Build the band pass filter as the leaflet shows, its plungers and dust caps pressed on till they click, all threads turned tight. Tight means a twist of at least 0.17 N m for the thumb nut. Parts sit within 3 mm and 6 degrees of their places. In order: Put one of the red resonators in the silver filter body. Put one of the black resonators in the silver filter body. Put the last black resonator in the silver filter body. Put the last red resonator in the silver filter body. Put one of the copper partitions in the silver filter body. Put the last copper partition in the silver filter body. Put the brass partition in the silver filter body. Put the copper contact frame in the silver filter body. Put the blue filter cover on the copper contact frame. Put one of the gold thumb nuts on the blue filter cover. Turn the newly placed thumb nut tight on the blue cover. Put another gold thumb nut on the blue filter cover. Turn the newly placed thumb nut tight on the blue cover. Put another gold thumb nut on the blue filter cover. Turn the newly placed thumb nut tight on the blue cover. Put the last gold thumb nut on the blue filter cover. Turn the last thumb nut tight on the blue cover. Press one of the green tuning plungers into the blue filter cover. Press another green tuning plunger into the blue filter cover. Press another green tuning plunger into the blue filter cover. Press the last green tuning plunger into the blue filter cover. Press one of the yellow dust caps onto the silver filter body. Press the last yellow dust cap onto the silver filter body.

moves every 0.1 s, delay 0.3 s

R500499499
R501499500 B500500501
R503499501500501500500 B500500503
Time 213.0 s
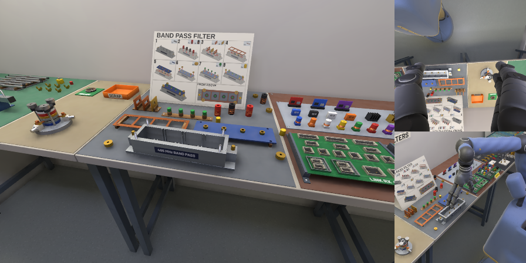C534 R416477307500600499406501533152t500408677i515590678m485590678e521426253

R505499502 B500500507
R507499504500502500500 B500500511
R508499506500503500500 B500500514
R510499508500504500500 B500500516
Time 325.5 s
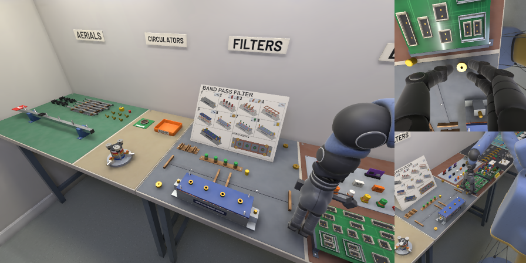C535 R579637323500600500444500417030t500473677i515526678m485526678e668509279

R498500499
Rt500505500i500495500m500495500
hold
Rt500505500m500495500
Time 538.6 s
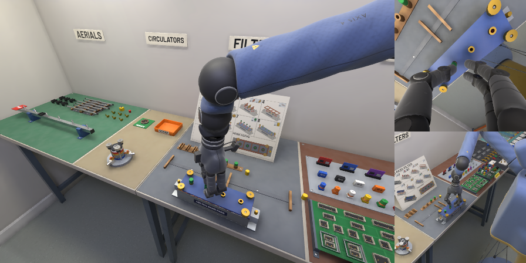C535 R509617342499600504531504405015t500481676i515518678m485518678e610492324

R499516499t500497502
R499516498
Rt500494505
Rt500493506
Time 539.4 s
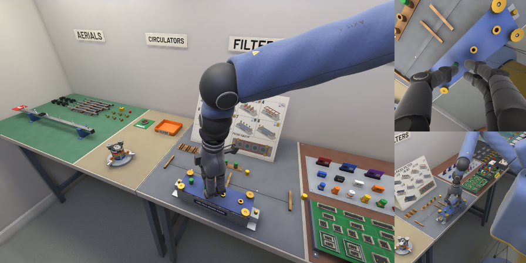C534 R508619343498600506530507405010t500485674i515518678m485518678e610493325

R500491499t500489506
R500482502497502499500t500487504i500501500m500501500
R505481515498511499500t500497500e505491493
R513488529497520499500t500504497e508499496
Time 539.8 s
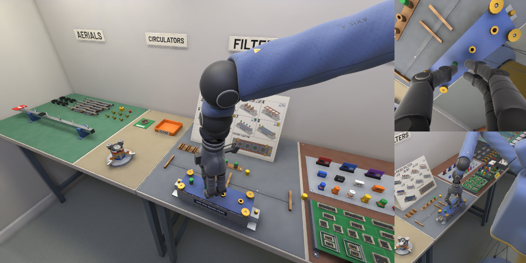C535 R509617342498600505530505405018t500478679i515518678m485518678e611492324

R518499540496527500500m500501500e510511501
R521506548496533500500t500504497e510518505
R523509550497534500500e509521507
R523509550497535500500e506514505
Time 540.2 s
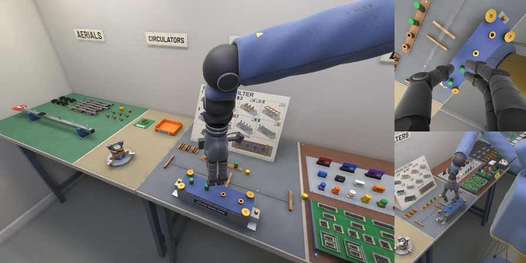C535 R514612354499600500504500400020t500477678i515519678m485519678e613491322

R522510548497535501500e501505503
R522510549498534501500e502510504
R520513545499530501500e505520507
R517519537499524501500e506526509
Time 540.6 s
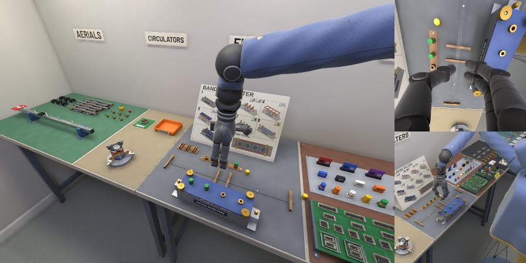C535 R524617374497600495455494411018t500479676i515519678m485519678e615497324

R510521522500515501500e504522508
R502519508
R498511500
R498503499
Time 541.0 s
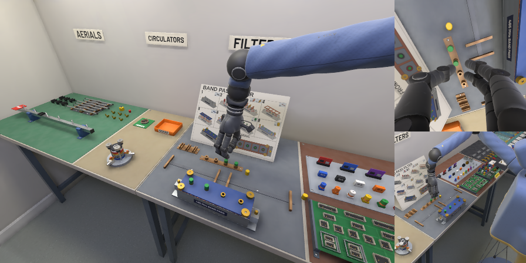C535 R531624390493600493426490433018t500479676i515519678m485519678e617505327

hold
hold
R500508500
R501516502
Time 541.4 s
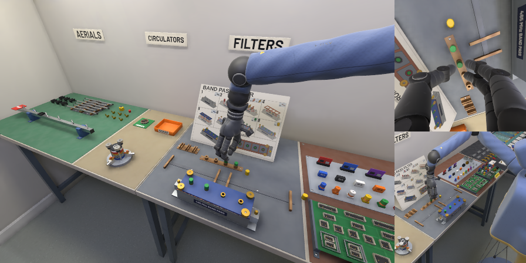C535 R531627390493600494426491433018t500479676i515519678m485519678e617507328

R500517502
R499513500
R499508499
R499504499
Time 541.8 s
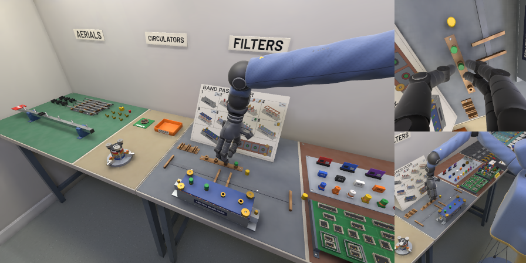C535 R532632391493600494426491433018t500479676i515519678m485519678e617510329

hold
hold
Rt500503500i500496500m500496500
Rt500504500m500495500
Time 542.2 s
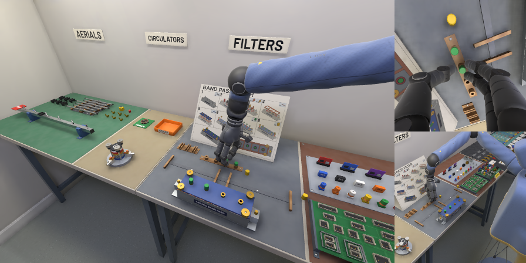C535 R532635391493600494426491433018t500479676i515519678m485519678e617512330

Rt500504500i500496500m500495500
Rt500504500i500495500m500495500
Rt500504500m500495500
Rt500504500i500495500m500495500
Rt500499500i500495500m500498500
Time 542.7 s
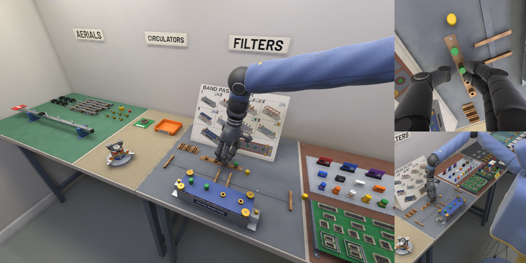C535 R532635391493600494426491433010t500483676i515515678m485515678e617512330

R499500499t500502499i500498499m500498499
Rt500505498i500497498m500496498
Rt500506498m500496498
Rt500506498i500497499m500495498
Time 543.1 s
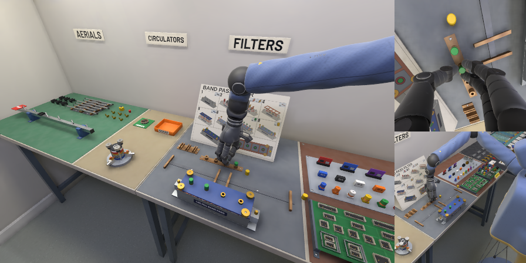C535 R532635391493600494426491433005t500484676i515511679m485512679e617512330

hold
hold
R499491499i500496498
R499482499
R498471499
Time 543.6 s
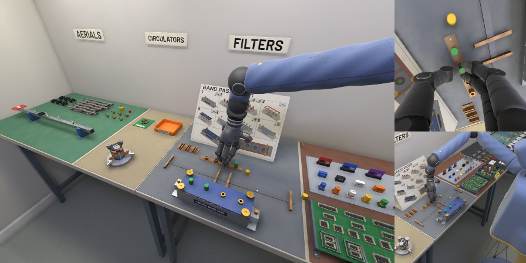C535 R532635391493600494426491433003t500486676i515512678m485511678e617512330

R498463496e497478493
R496459487e500474489
R494462476
R492475463
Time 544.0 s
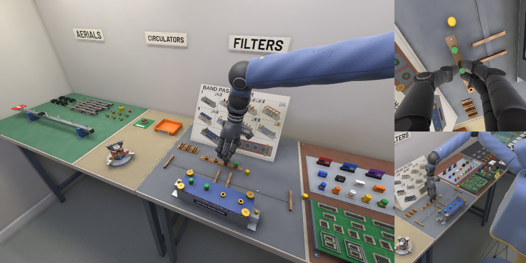C535 R532627391493600495426491433002t500486676i515511678m485511678e617506327

R490487454
R488495449e513497490
R488498448500500500500e513497490
R487500446e512499492
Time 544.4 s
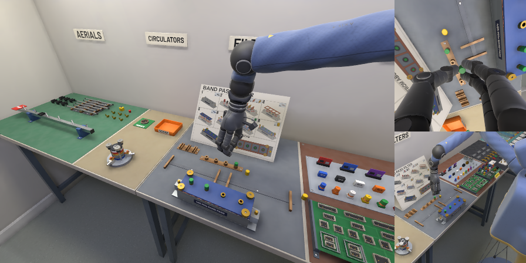C535 R530614379493600495426492433002t500486676i515511677m485511678e622499321

R488500448e510501494
R488501450e508502496
R489503454e506504498
R492507466e504505500
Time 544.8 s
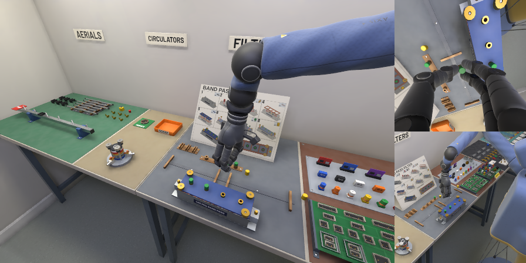C535 R525613357494600496426493433002t500486676i515512677m485511678e627497317

R494508480
R496505491
hold
hold
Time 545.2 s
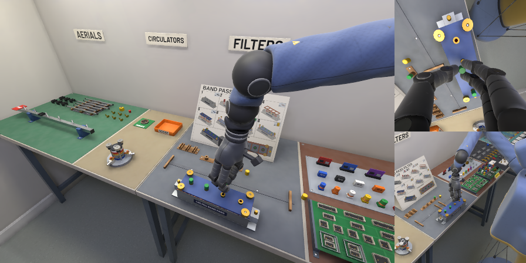C535 R522615340494600496426493433002t500486676i515512677m485511678e627498317

hold
R500501501501500500500
R500502503
R500503503
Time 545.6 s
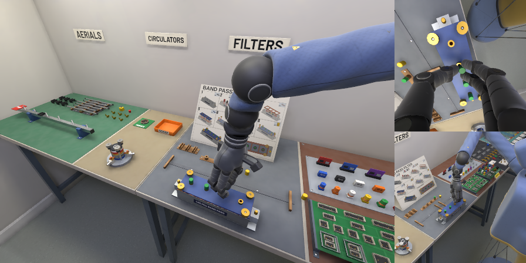C535 R521616339493600496426492433002t500486676i515512677m485511678e627498317

R499505501
R499506499
R499506499
R499506499
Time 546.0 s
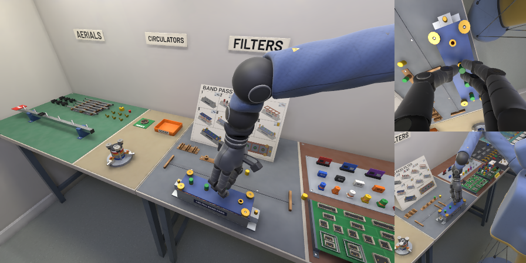C535 R522618340493600496426492433002t500486676i515512677m485511678e628500318

R499507499
hold
hold
Rt500504498i500497499m500496498
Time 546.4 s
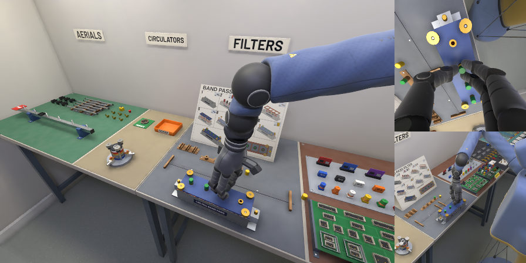C535 R522621340493600496426492433002t500486676i515512677m485511678e628502319

Rt500503499i500498500m500497499
hold
Rt500501499i500500499m500499499
Rt500497500i500503500m500504500
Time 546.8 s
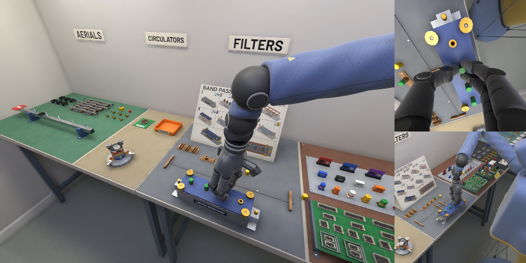C535 R522622340493600496426493433002t500486676i515511677m485511678e628502319

Rt500495500i500506500m500507500
Rt500495501i500506501
Rm500505500
R498498500m500502500
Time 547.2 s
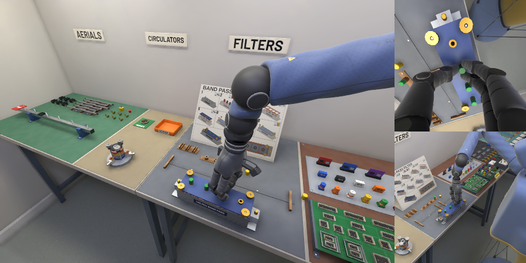C535 R522621340493600496426493433006t500484676i515513678m485513678e628502319

R498495500
R498491499501500500500
R495488495502501498500m500499500
R490489492503500495500
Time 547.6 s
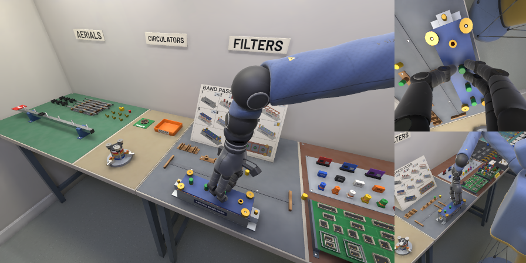C535 R521621340493600496426493433015t500480677i515518678m485519678e628502319

R486492490504500493500
R487496491504500493500e472483508
R492500494
R497504496
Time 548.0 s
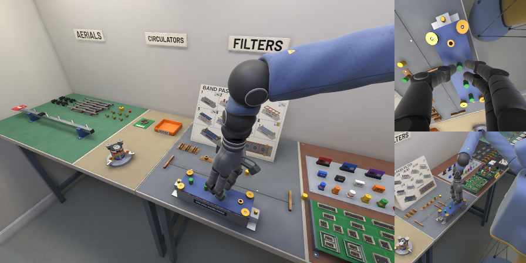C535 R519617338498600500426498433015t500480677i515518678m485518678e620496321

R500508499
R500512500
R499515499
R499517498
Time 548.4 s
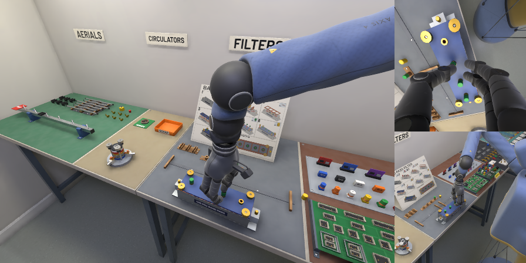C535 R517617336503600503426504433015t500481676i515518678m485518678e616493322

R499517498
Rt500496504
Rt500495505
Rt500494506
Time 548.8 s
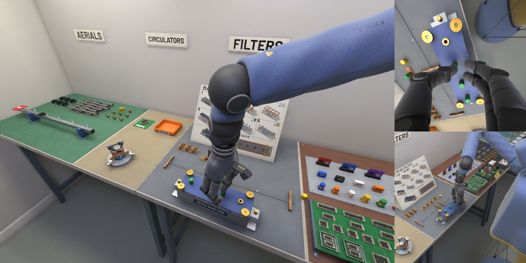C534 R518618338504600505426506433012t500484674i515518678m485518678e614494324

R498515497t500493506
R498508497t500492506
R498500498t500491506
R500490499t500491505e513498492
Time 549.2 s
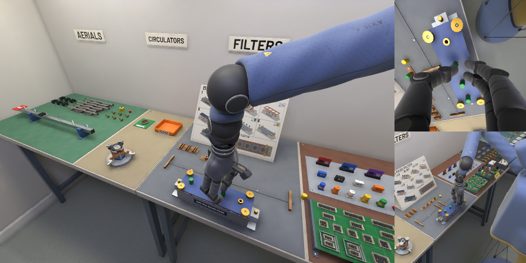C534 R518618338505600505426507433012t500484675i515518678m485518678e614493324

R503481504t500490504i500501500m500502500e514492488
R509482518498501502500t500498499e517497489
R515491533498502503500t500503497e520507492
R521501544498503503500t500504497e522514495
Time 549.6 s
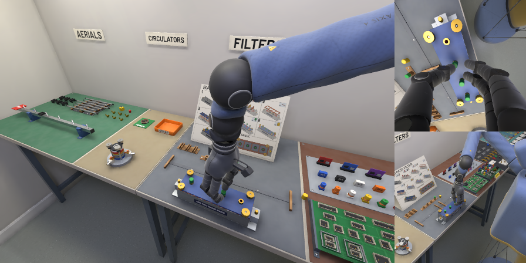C535 R518614338503600503426504433021t500475680i515518678m485518678e616491320

R524507549498503503500t500503498e519517498
R524510549498503503500e515518500
R523509549499504502500e511517502
R523509549499504502500e507516504
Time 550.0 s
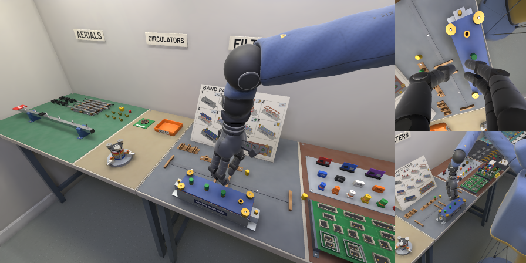C535 R527613355499600499423498436018t500478677i515519678m485520678e624495318

R523510549499503502500e505516505
R520514543499502502500e503517507
R517519536500502502500e501518508
R509520521
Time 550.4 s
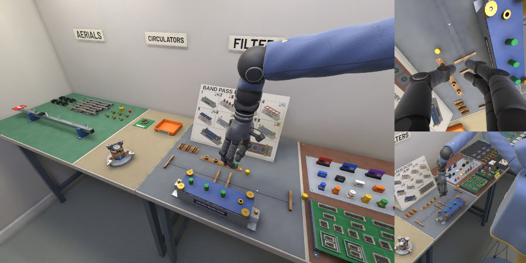C535 R537618376494600495420493440018t500479677i515519678m485520678e627501319

R503519506
R498510499
hold
hold
